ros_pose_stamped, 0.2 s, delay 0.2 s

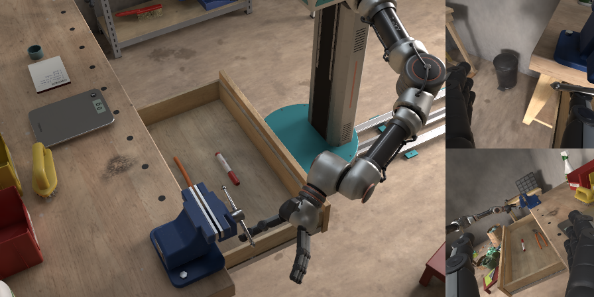R 657 -112 417, 10 99 -7, 91 -12 -41, 126, tips 0 -75 145, 23 74 147, 0 74 147, -23 74 147. L 621 779 177, 84 32 -45, 35 -94 -1, 126, tips 0 81 142, 23 -74 147, 0 -74 147, -23 -74 147. Base. Camera 956 1357 1255, -26 -63 -73, -89 45 -6
right_pose: {position: {x: 0.6573, y: -0.1125, z: 0.4170}, orientation: {x: -0.632, y: -0.368, z: -0.400, w: 0.553}}
right_gripper: {position: 0.1261}
right_thumb: {thumb_x: 0.0000, thumb_y: -0.0753, thumb_z: 0.1451}
right_index: {index_x: 0.0230, index_y: 0.0736, index_z: 0.1467}
right_middle: {middle_x: 0.0000, middle_y: 0.0736, middle_z: 0.1467}
right_ring: {ring_x: -0.0230, ring_y: 0.0736, ring_z: 0.1467}
left_pose: {position: {x: 0.6209, y: 0.7789, z: 0.1771}, orientation: {x: -0.838, y: -0.148, z: -0.517, w: 0.099}}
left_gripper: {position: 0.1261}
left_thumb: {thumb_x: 0.0000, thumb_y: 0.0812, thumb_z: 0.1424}
left_index: {index_x: 0.0230, index_y: -0.0742, index_z: 0.1469}
left_middle: {middle_x: 0.0000, middle_y: -0.0736, middle_z: 0.1469}
left_ring: {ring_x: -0.0230, ring_y: -0.0737, ring_z: 0.1471}
base: {forward: 0.0000, left: 0.0000, turn_left: 0.000}

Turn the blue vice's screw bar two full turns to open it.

right_pose: {position: {x: 0.6570, y: -0.1125, z: 0.4171}, orientation: {x: -0.632, y: -0.368, z: -0.400, w: 0.553}}
left_pose: {position: {x: 0.6202, y: 0.7658, z: 0.2577}, orientation: {x: -0.834, y: -0.156, z: -0.520, w: 0.098}}
left_gripper: {position: 0.1241}
left_thumb: {thumb_x: 0.0000, thumb_y: 0.0679, thumb_z: 0.1481}
left_index: {index_x: 0.0230, index_y: -0.0741, index_z: 0.1470}
left_ring: {ring_x: -0.0230, ring_y: -0.0745, ring_z: 0.1477}
